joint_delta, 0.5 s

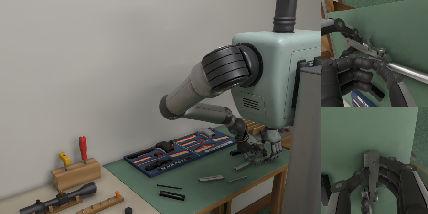R joints 71 73 -122 124 -49 -31 -49, 273 -349 20, 0 -2 -100, -100 0 0, 15, tips 0 -18 144, 23 15 146, 0 15 146, -23 12 145. L joints 57 -3 -108 87 -33 -25 69, 302 -264 29, -1 -58 -82, 3 82 -58, 0, tips 0 -4 144, 23 -11 108, 0 -11 108, -23 -11 109. Torso joints 889. Base. Camera -517 913 739, 75 -58 -32, -61 -79 0

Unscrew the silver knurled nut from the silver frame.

R496507498508504494495485t500525488i500487495m500488495r500488495 L502503503508497496502500t500508503i500500500m500500500r500500500 B500500500
